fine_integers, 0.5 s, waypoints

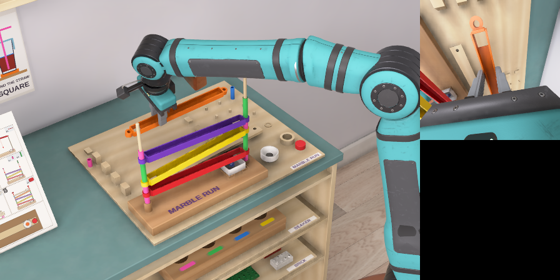R 704 270 155, 25 -14 -96, 96 -6 26, 25. Camera -530 1051 1209, 63 -48 -62, -63 -77 -4
70366,26996,15480,21064,19392,1249,2498

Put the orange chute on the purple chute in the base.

57717,33130,32415,22038,20366,-1663,1514
